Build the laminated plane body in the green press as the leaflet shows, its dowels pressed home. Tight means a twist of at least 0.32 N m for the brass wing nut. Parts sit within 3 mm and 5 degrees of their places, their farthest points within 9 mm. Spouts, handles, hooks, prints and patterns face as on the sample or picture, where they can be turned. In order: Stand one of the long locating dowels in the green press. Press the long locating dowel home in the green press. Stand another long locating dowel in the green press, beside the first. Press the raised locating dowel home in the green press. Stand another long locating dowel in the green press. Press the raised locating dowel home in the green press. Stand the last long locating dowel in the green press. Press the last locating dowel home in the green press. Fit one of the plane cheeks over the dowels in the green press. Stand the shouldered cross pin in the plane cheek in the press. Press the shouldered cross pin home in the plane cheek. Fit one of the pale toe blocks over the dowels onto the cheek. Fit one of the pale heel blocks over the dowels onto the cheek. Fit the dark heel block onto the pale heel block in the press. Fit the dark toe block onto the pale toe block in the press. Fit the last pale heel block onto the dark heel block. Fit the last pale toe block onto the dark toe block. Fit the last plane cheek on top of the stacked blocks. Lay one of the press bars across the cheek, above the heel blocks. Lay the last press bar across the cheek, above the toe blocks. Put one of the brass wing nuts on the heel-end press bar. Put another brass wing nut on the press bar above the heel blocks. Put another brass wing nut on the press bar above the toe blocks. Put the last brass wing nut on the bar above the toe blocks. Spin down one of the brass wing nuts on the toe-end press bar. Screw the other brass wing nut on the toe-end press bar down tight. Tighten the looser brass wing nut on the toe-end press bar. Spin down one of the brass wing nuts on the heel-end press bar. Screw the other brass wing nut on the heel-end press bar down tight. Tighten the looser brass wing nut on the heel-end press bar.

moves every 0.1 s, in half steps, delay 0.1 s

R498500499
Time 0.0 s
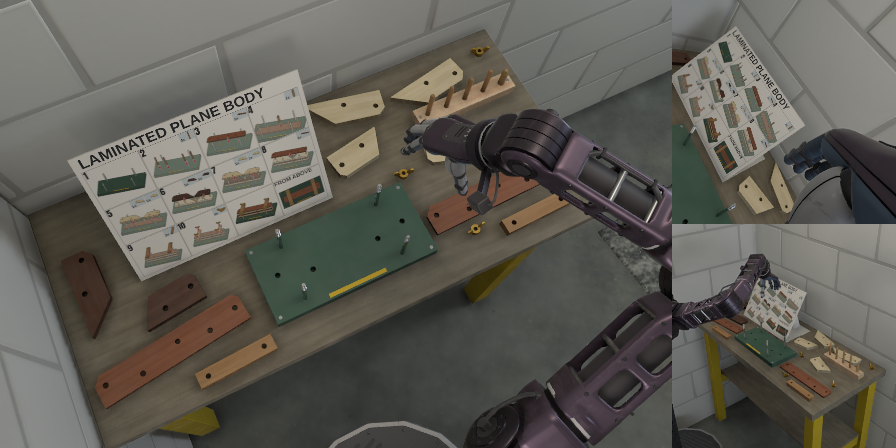C569 R541697348500600500425500566081t513490603i518589604m503590605r489590602l476588586e614671299

hold
Ri501500500r500491501l500498501
Rm501500500r500464495l502480506
Ri502500500m502500500r502446473l505455497
Rr502455456l506448474
Rl504465460
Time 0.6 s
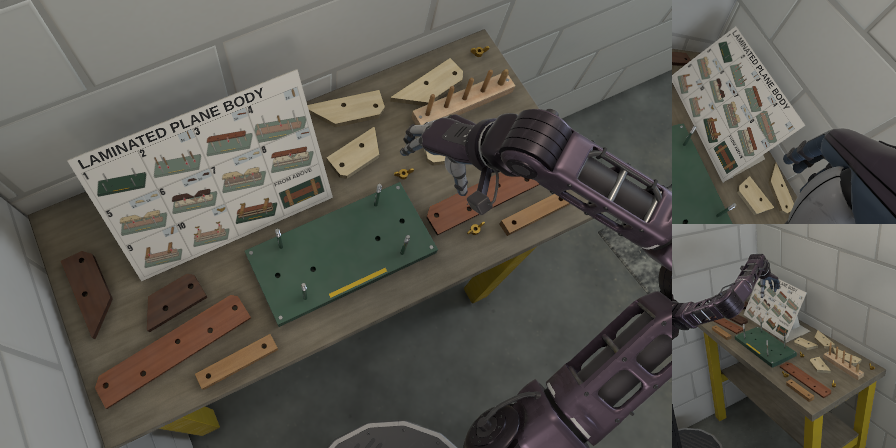C569 R541697348500600500425500566081t513490603i519589604m504590605r489556597l478568591e614671299

hold
Rl500499486
Rt500501500i500499500m500499500r500500495l500501495
R503506505500502500500m500498500r500500498l501500498
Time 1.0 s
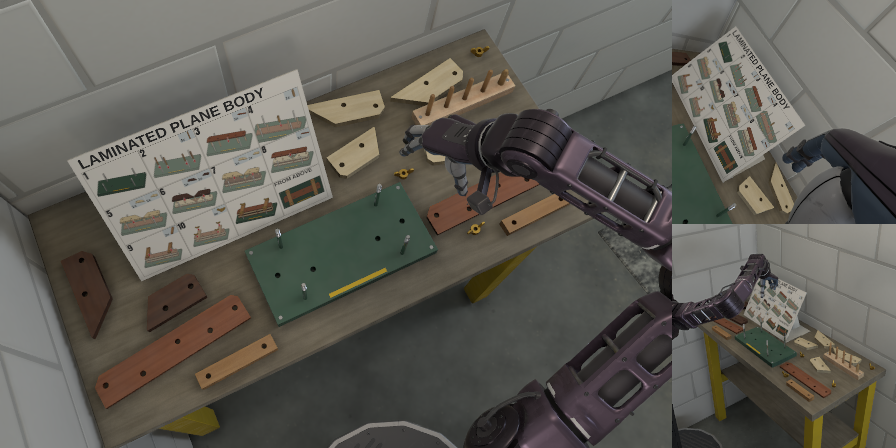C569 R541697348500600500425500566081t513489603i520589604m505590605r491533559l482532552e614671299

R513518513500506500500i500498501m500499500r500501497l500501498
R527536527500510500500t500506502i500496501m500499500
R538550540500514500500t500504501m500499500
R544562549500518500500t500507501i500494500m500495500
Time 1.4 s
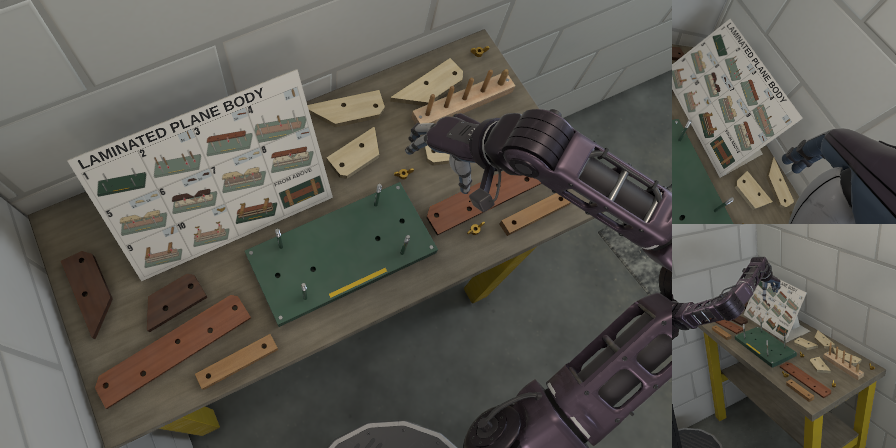C569 R544701351500600500427500569081t513491604i520587605m505588605r491534556l482533550e615673299

R550568554501520498500t500505500i500495500m500494500
R552570556501520498500t500504500i500496500m500490500
R552570556502520500500t500504500i500495500m500494500e506514501
R554572557500520500500t500504500i500495500m500495500e503512503
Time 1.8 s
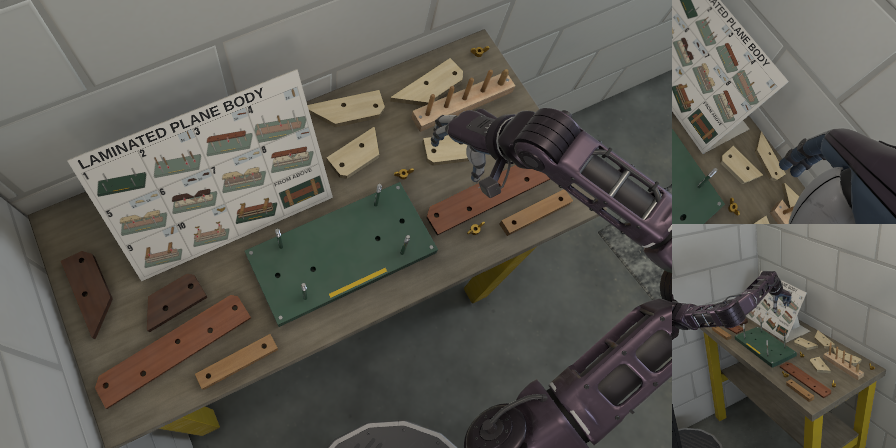C569 R554715362500600500437500577070t513499605i520580605m505582605r491534556l482533550e618679299

R554570557500522498500t500505500i500495500m500494500
R552570558501522498500t500509500i500495500m500495500
R552572558502522500500t500505500i500494500m500494500
R554572557502520500500t500501500i500499500m500499500
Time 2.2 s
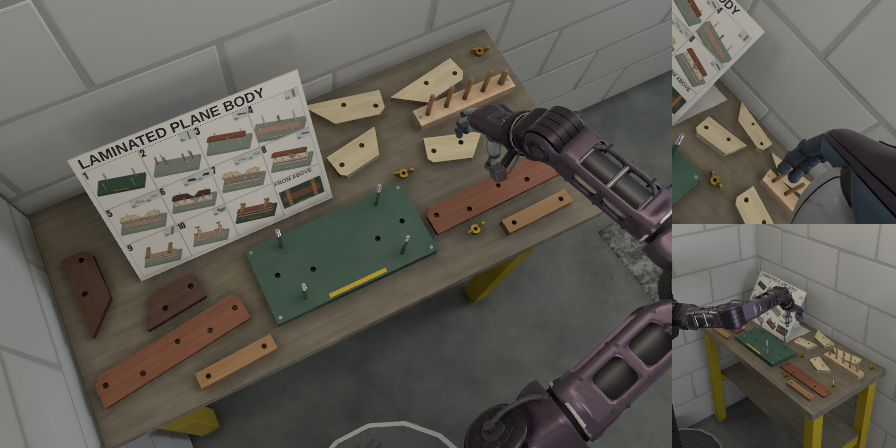C569 R567731375500600500451500587055t513506605i520573605m505574605r491534556l482533550e618684302

R554570555502520500500t500513499i500493500m500492499r500500499l501500499
R552572556501520498500t500505500m500494500r500499500l501500500
R552572558500520498500i500495500m500494500
R550568554500520498500t501513498i500492499m500492499r500500499l500500499
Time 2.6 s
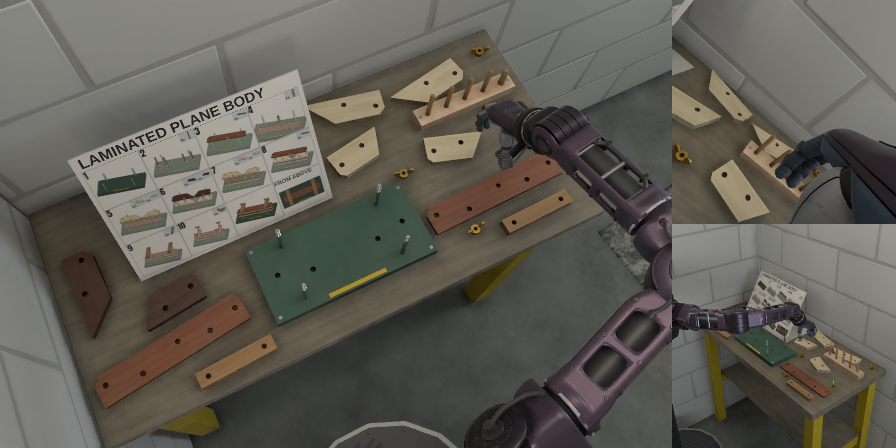C569 R577744386500600500462500592041t513514604i520567605m505568605r491534555l482533549e616689305

R544560547502518500500t500505500i500495500m500495500r500501500l500500501
R535546537502514500500i500495500m500496500
R522532526502510500500t499501501i500496501m500497501r500500501l500500501
R511518514i500496500m500496500
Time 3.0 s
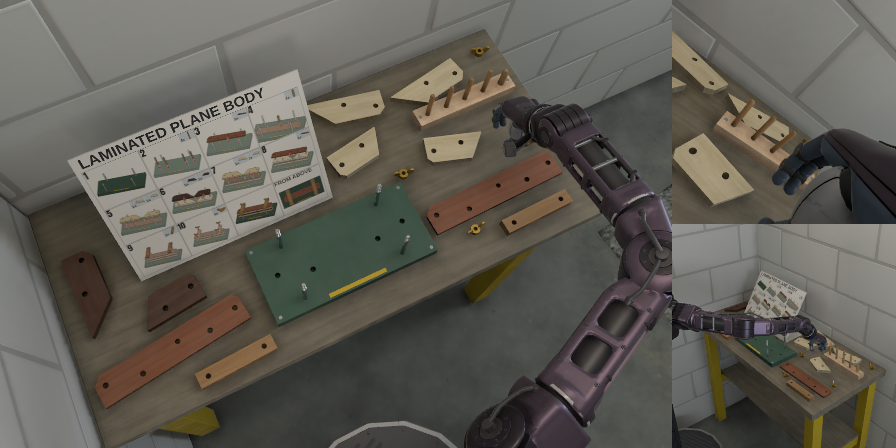C569 R587757396500600500473500596029t513520604i520561605m505562605r492534555l482533550e613698311

R503506503500504500500t500502500i500498500m500497500
R500500500500502500500t501513497i500493498m500494498r500500498l500500499
Rt500502500i500498500m500499500r500500499
Rt501510498i500495499m500496499r500500498
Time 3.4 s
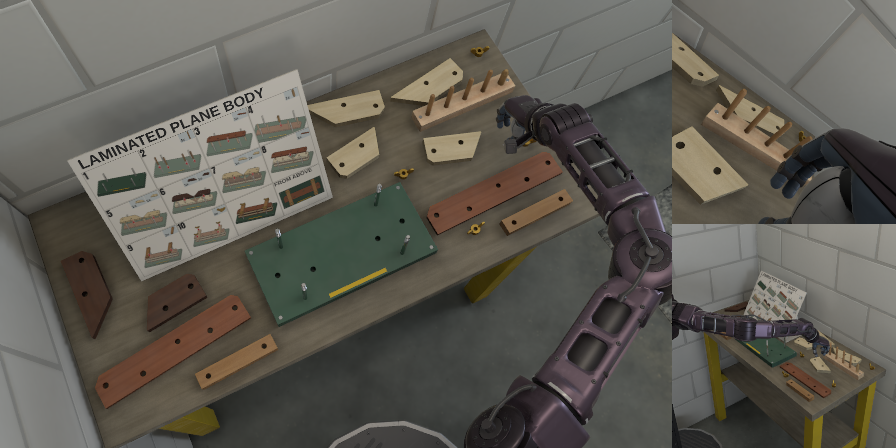C569 R589759398500600500476500597022t513523604i520557605m505557605r492534556l482533550e612701312

Rt499495501i500502501m500501501r500500501l501500500
R497498497
Rr500500501
R497496495
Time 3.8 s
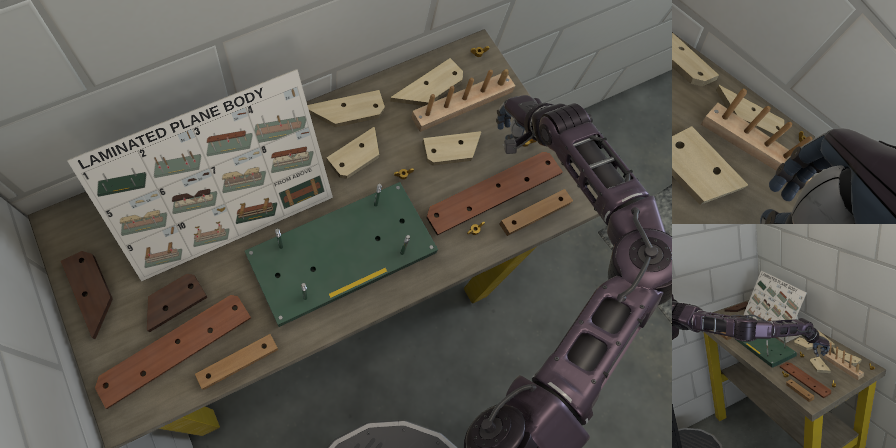C569 R589759398500600500476500597018t513525604i520555605m505556605r492534555l482533550e612701312

hold
Rt500499500
hold
hold
B500499500
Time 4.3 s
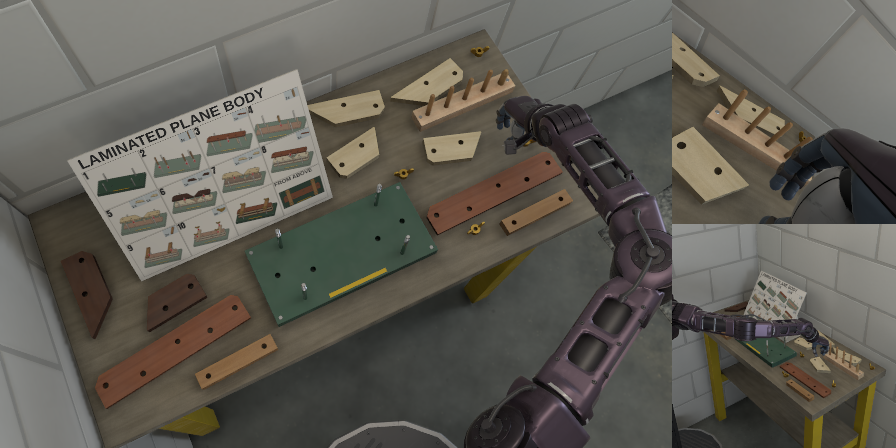C569 R588759398500600500476500597021t512522604i520556606m505556605r492534556l482533550e612700312

B499494504
B497484509
B495473515
R503504503 B493464520
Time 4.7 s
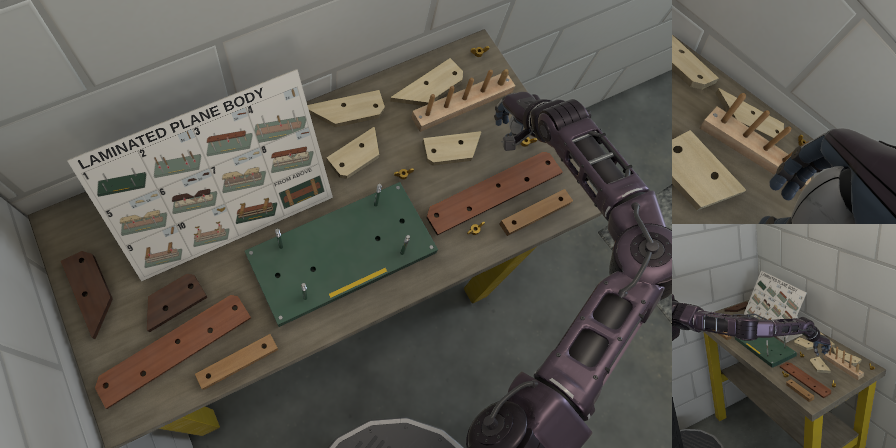C569 R588758400500600500474500597022t512522604i520556606m505556605r492534556l482533550e613700315

B492457525
B492452527
B491449529
B491447530
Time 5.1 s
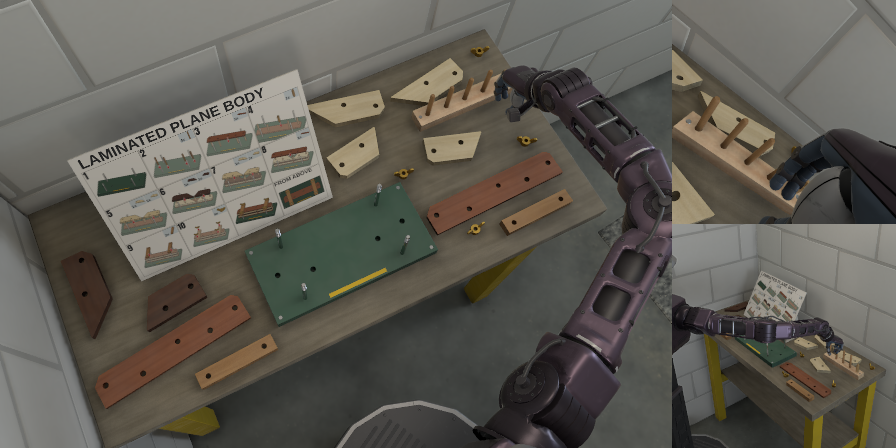C569 R589759416500600500467500595022t512522604i520556606m505556605r492534556l482533550e619700330

B491449529
B492454526
B493460523
B495468519
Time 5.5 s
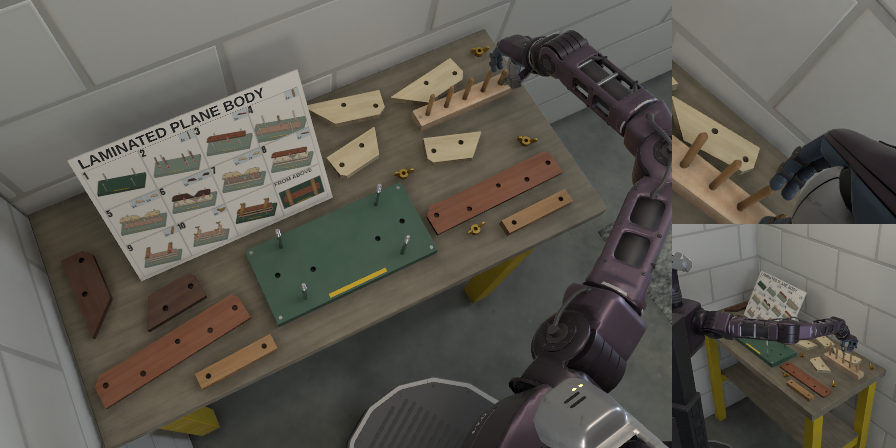C569 R589759432500600500459500591022t512522604i520556606m505556605r492534556l482533550e626700350

B496477513
B498488507
hold
hold
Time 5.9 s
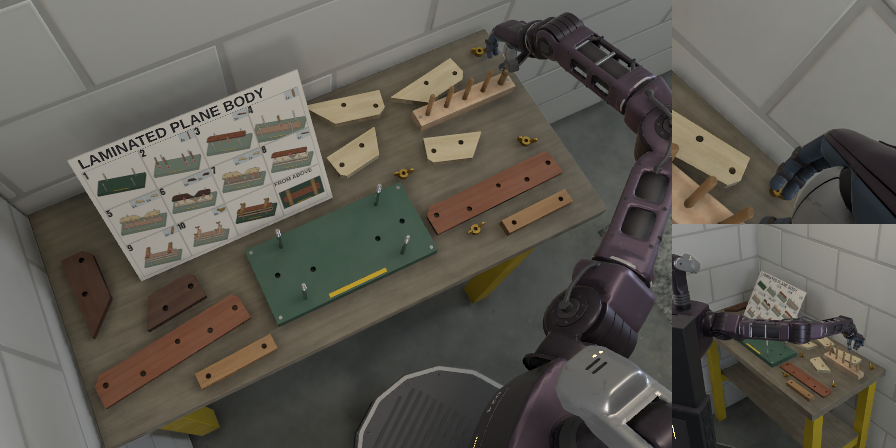C569 R588759439500600500456500590022t512522604i520556606m505556605r492534556l482533550e628700360

hold
hold
hold
hold
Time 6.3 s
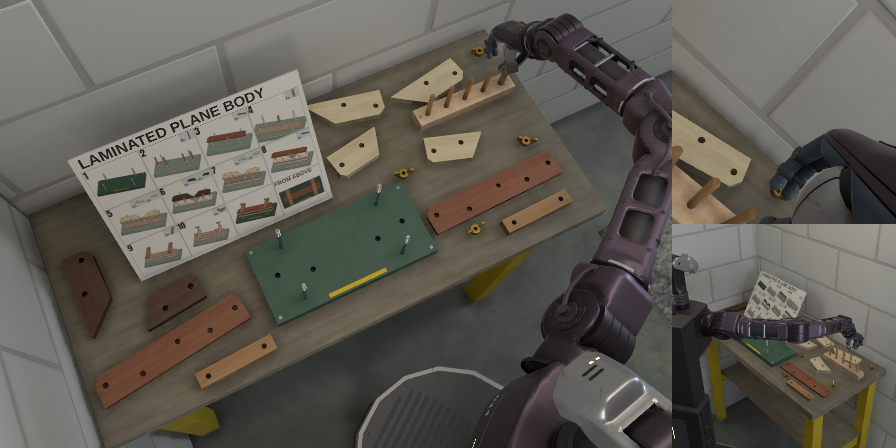C569 R587759439500600500456500590022t512522604i520556606m505556605r492534556l482533550e628700360

hold
hold
R498516499
R496534499
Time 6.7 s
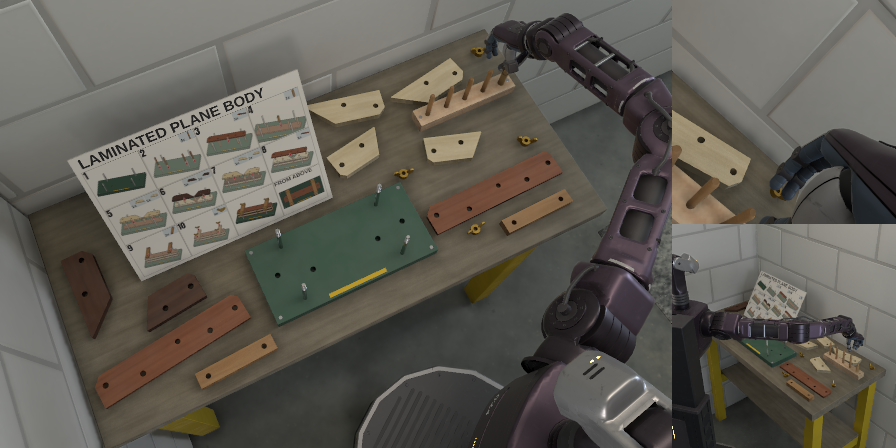C569 R587759439500600500456500590022t512522604i520556606m505556605r492534556l482533550e628700360

R494546499
R496544499
R497538497
R499528496
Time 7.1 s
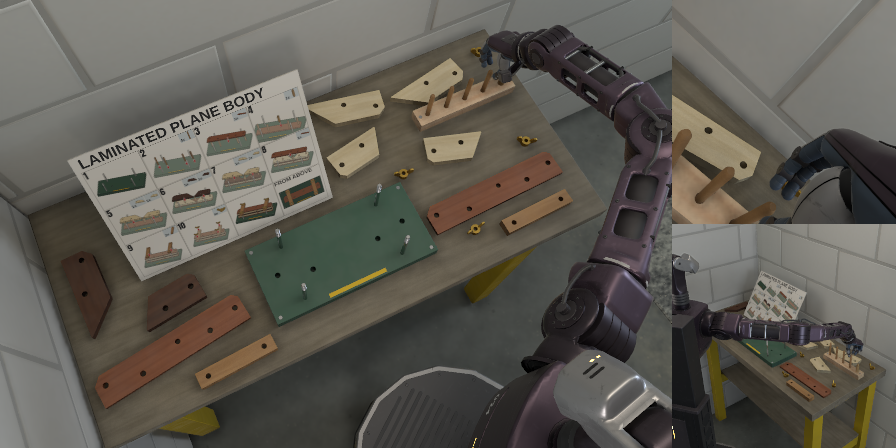C569 R587768439500600500456500590022t512522604i520556606m505556605r492534556l482533550e626704361

R499516496
hold
hold
Rt500505500i500494500m500496500
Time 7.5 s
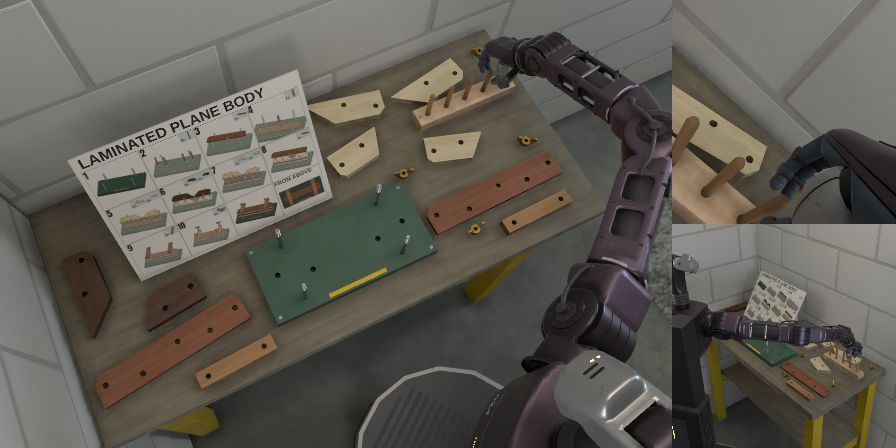C569 R587771439500600500456500590022t512522604i520556606m505556605r492534556l482533550e626705361

hold
Ri500494500m500495500
Rt500504500i500494499m500495500
Rt500504500i500494500m500495500
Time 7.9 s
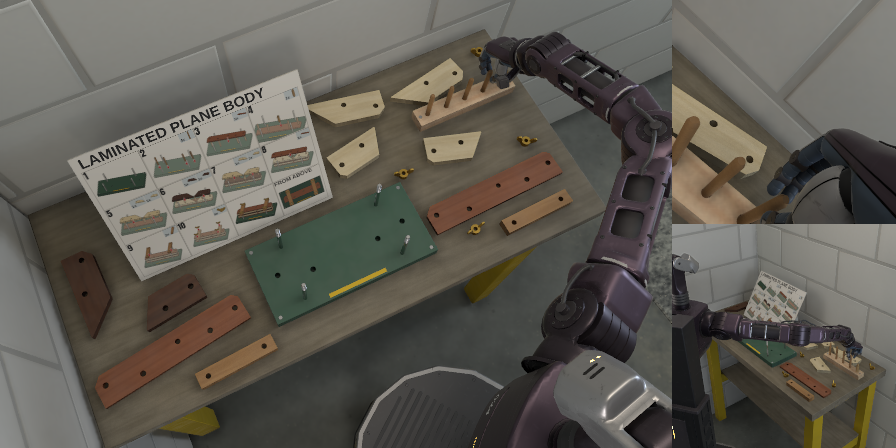C569 R587771439500600500456500590012t512527604i520550606m505552605r492534556l482533550e626705361

Rt500504500i500494500m500495500
Rt500504500i500495500m500495500
Rt500499500i500496499m500497500
Rt501505499m500499499r500500499
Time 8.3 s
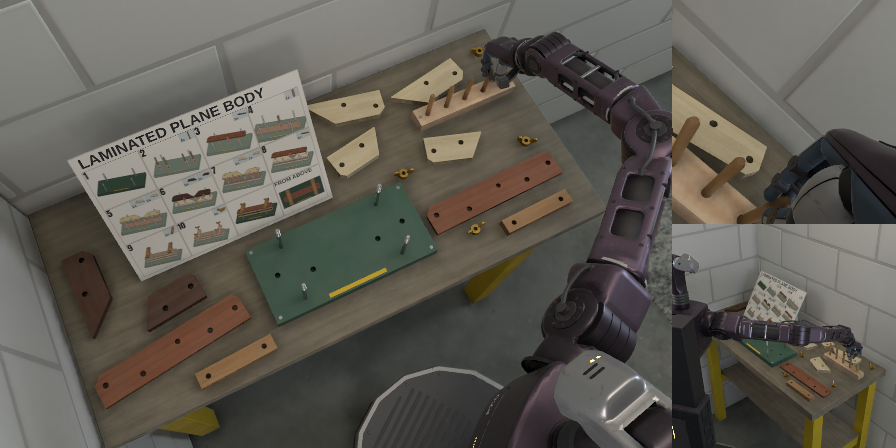C569 R587771439500600500456500590004t512529605i520544606m505547606r492534556l482533550e626705361

Rt501509497m500498498r500500497l500500498
Ri499499499
Rt501509497i499497499m500496498l500500498
Rt500507498i499496499m500495498r500500498l500500498
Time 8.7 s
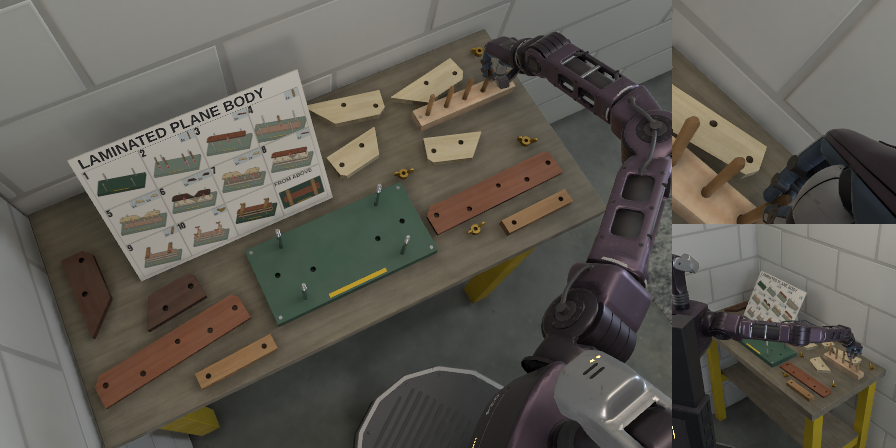C569 R587771439500600500456500590002t513531604i520544605m505548605r492534553l482533548e625705361

Rm500494498r500500498
Rr500500498l500500498
hold
R500488498i499498499r500501498l500501498
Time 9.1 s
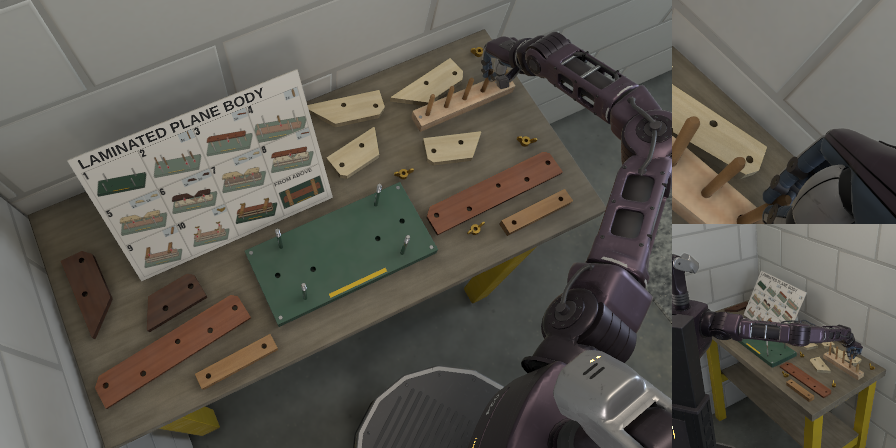C569 R587771439500600500456500590002t513531604i520542605m505547605r492534551l482533546e625705361

R500470498
R495448495
R491428490500498500500
R484412485500496500500r500501499
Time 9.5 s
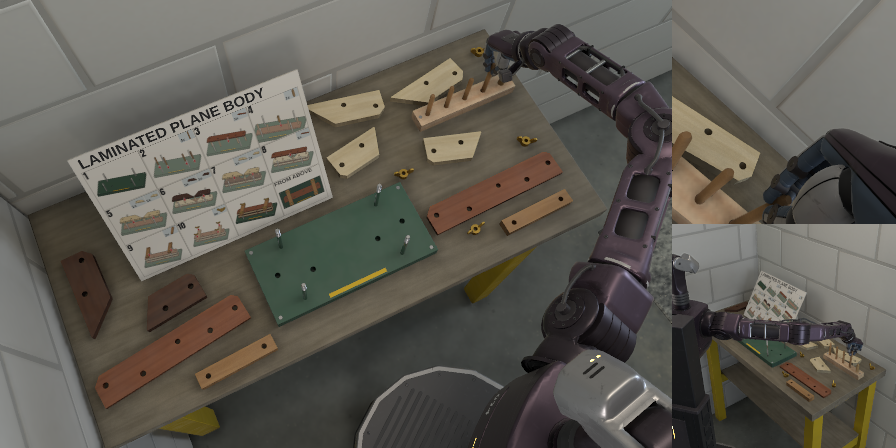C569 R586764438500600500456500590002t513531604i520543605m505547605r492534549l482534544e627703361

R481398480500496500500
R471396472500494500500
R464402461500492500500
R449428448500490500500
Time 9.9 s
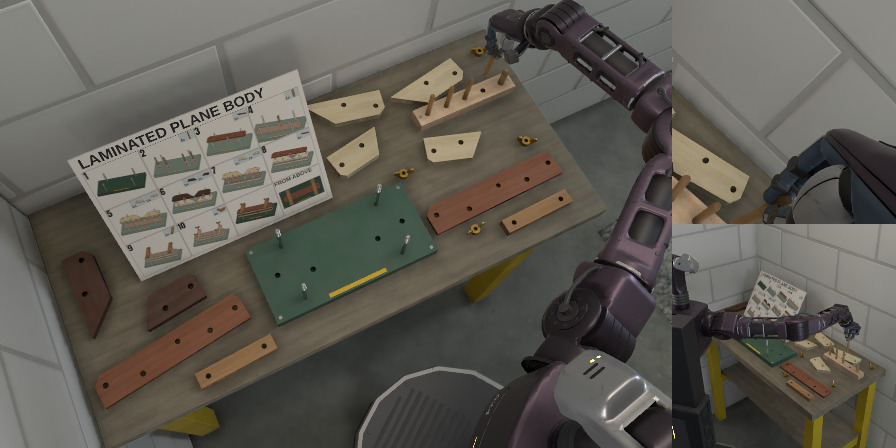C569 R582744434500600500453500588002t513531604i520543605m505547605r492535549l482534544e630696358

R431464434500486500500
R420492422500484500500
R415498417498482500500
R415498417498482500500
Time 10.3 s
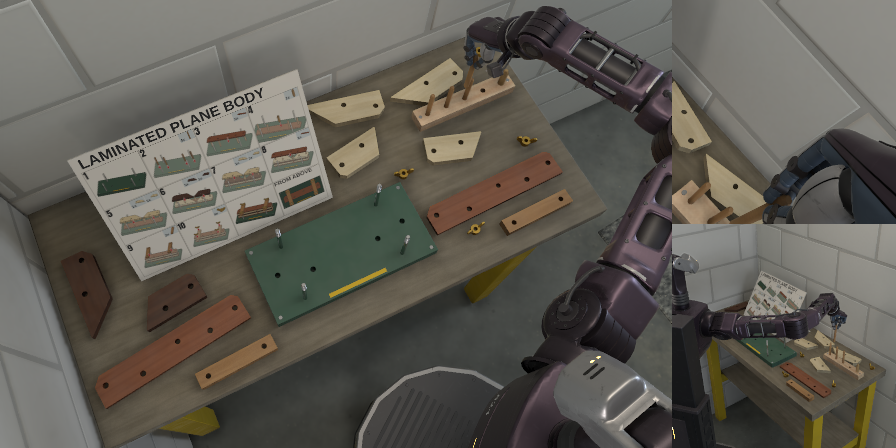C569 R568738420500600501445500583002t513531604i520543605m505547605r492535549l482534544e631692356

R415498417498482500500
R417498417500482500500
R414500415500482500500
R414500415499482502500
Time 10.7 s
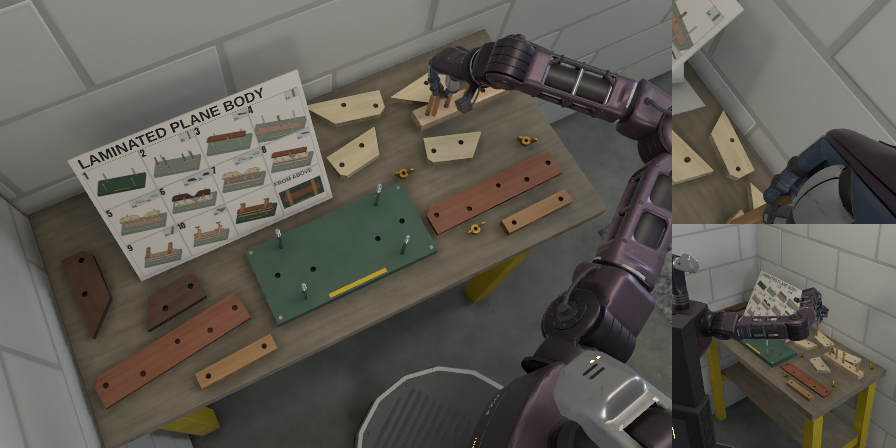C569 R551737404501600501435500576002t513531604i520543605m505547605r492535549l482534544e629695359

R415498419499482502500
R417498419498482500500e431586529
R418498421500482500500e423562524
R417500419500482500500e431520520
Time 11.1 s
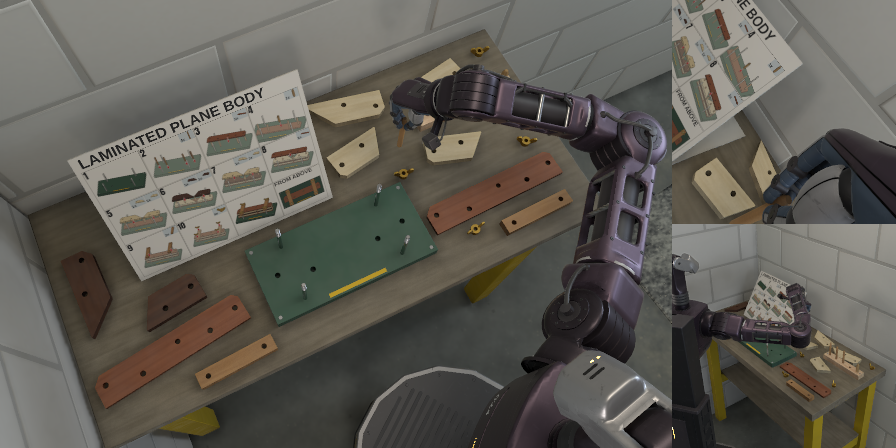C569 R534737387500600500426500567002t513531604i520543605m505547605r492535549l482534544e618711364

R417508419500482500500e434496517
R420518420500484500500e431498514
R420530420500484500500e429506511
R422538422500484500500e428504507
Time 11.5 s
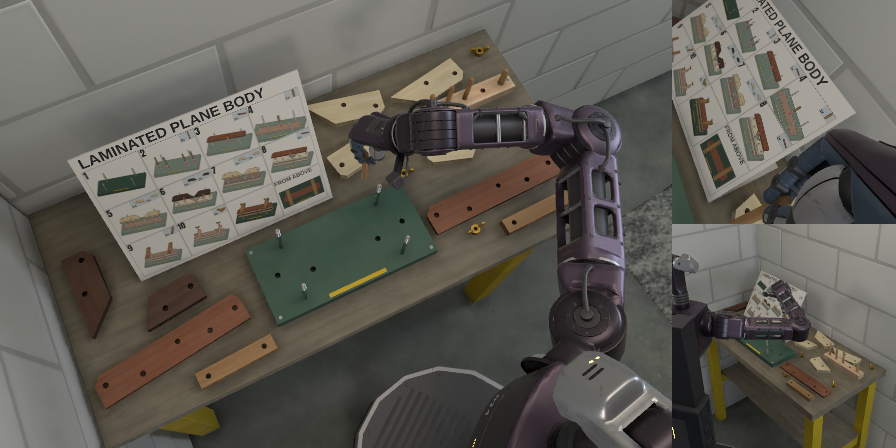C569 R517740371500600500418500558002t513531604i520543605m505547605r492535549l482534544e603713368

R425542423499484502500e429498502
R424544421499482502500e426496499
R425546423500482500500e421490496
R425546423500484500500i500499500m499494497e416486491
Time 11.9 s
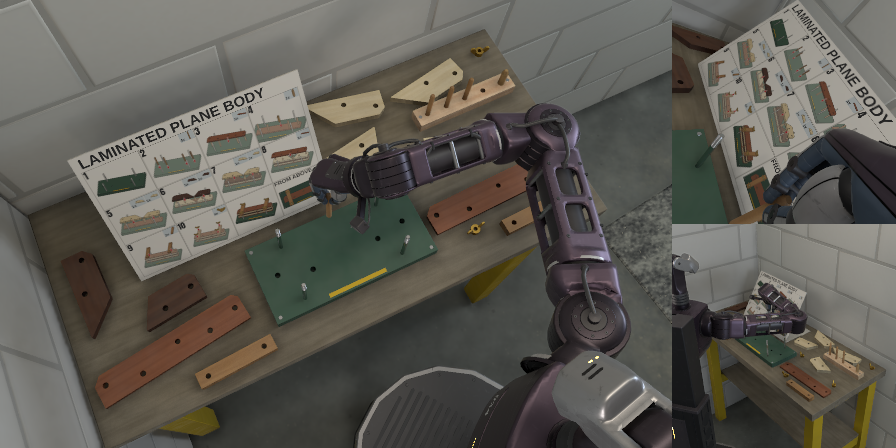C569 R502748356500600500412500547002t513531604i520543605m505547605r492535549l482534544e588714369

R425544423500484500500e417490487
R427542425500484502500e415506479
R433540432500486502500e422518475
R446536443500488500500
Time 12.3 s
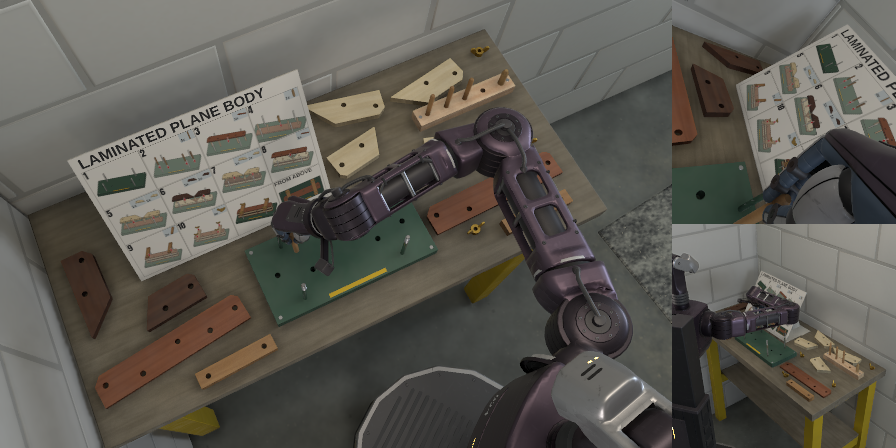C569 R486758341500600500407500537001t513531604i520543606m505547605r492535549l482534544e570712366

R464532461498492500500
R483524479
hold
hold
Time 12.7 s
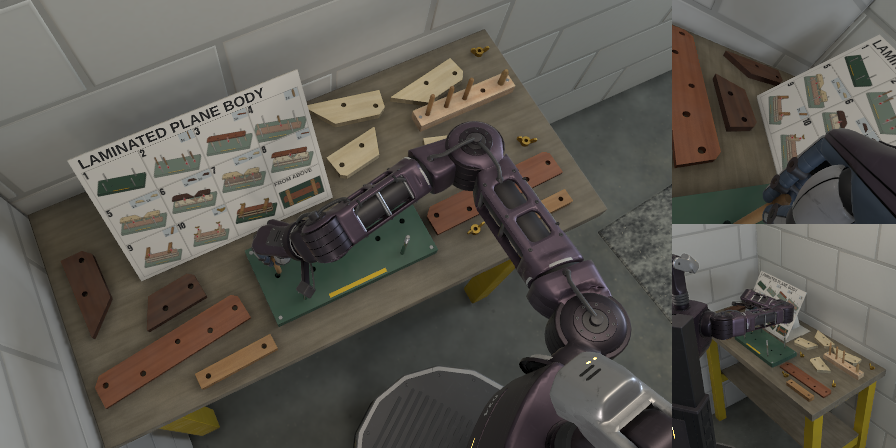C569 R479764334500600499406500533001t513531604i520543606m505547605r492535549l482534544e560716362

R500498498
hold
R499500496
R499508494
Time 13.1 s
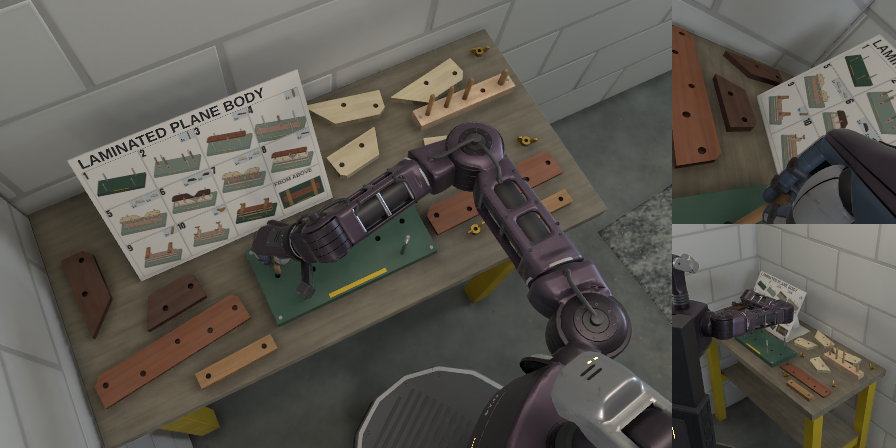C569 R479764334500600499406500533001t513531604i520543606m505547605r492535549l482534544e560717362

R496516493
R494518493
R497514495
R499508496i499498499
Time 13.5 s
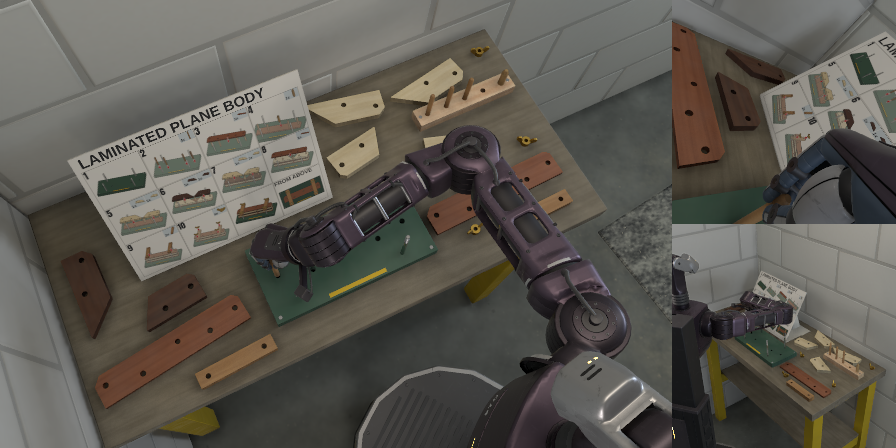C569 R478767333500600499406500533001t513531604i520543606m505547605r492535549l482534544e559718361

R501502498
hold
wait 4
R501498498
hold
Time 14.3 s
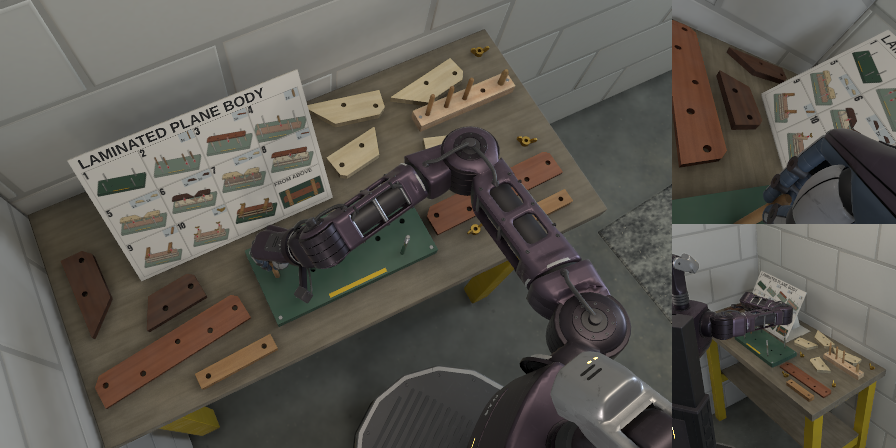C569 R478768333500600499406500533001t513531604i520543605m505547605r492535549l482534544e559719361

hold
R505500497503500505500
R509500496504500509500
R509502496502500508500
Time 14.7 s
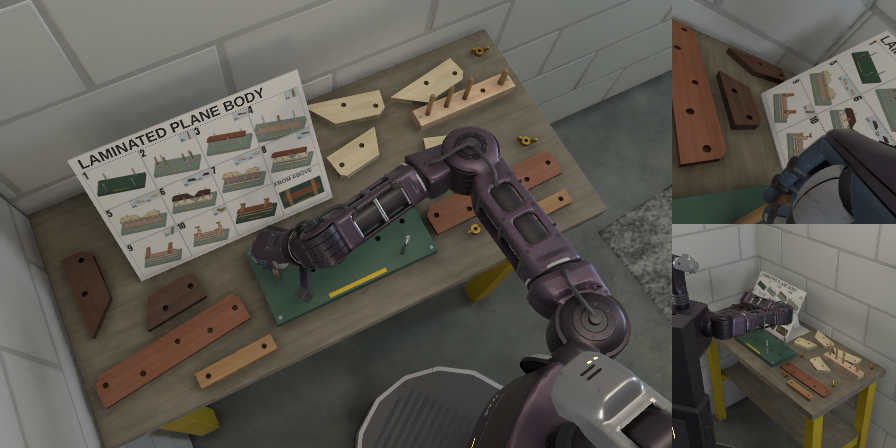C569 R479768333499600500406499533001t513531604i520543605m505547605r492535549l482534544e559719361

R505504497501500506500t499505498m500496498
Rt500502500i500499500m500499500
R501502498t500499500i500501500m500501500
Rt500497500i500504500m500503500
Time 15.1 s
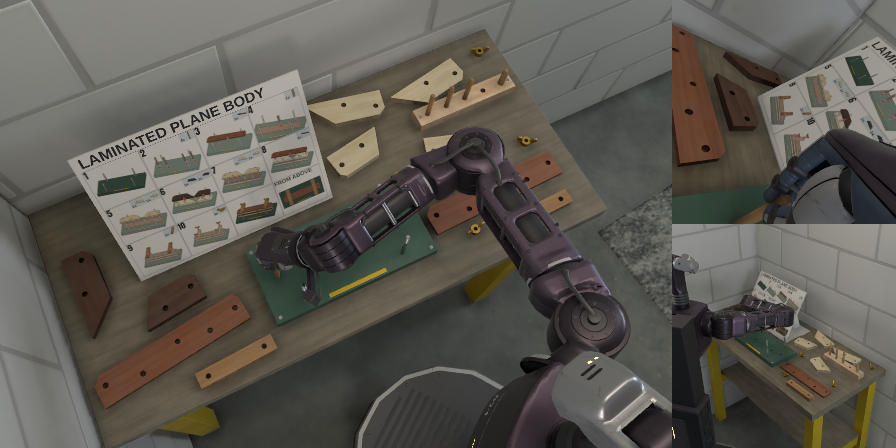C569 R480768333494600501406494533002t513531604i520543606m505547605r492535549l482534544e562720362

Rt500495500i500506500m500505500
Ri500505500
Rt500498500i500506500m500502500r500500501l500500501
Rl500500502
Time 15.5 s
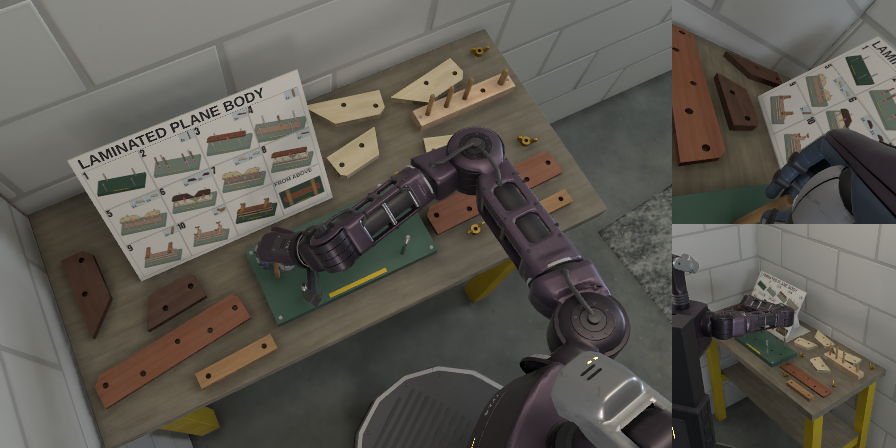C569 R480768333494600501406494533011t512527605i520548605m505552605r492535549l482534544e562720362

Rr500497503l500500503
Rm501500500r500497503
Rr500498503
Rl500500501
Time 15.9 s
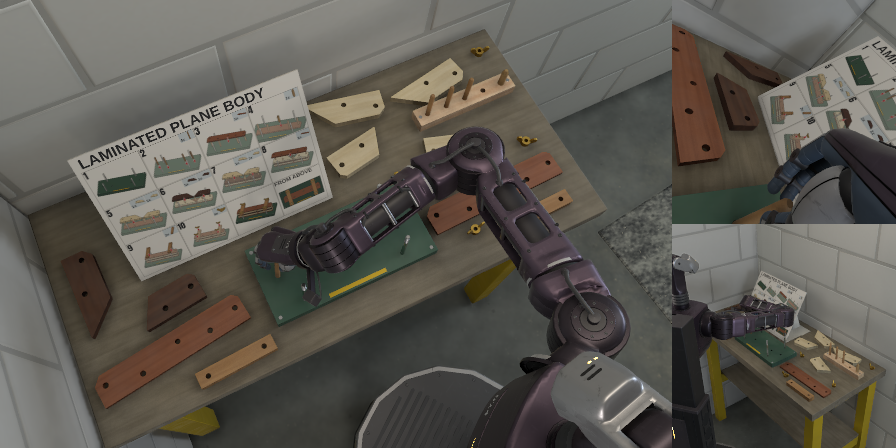C569 R480768333494600501406494533013t513526604i520552605m505552605r492533551l482534547e562720362

Rr500501503l501499503
Rr500501503
R500490498
R500474498
R501464498
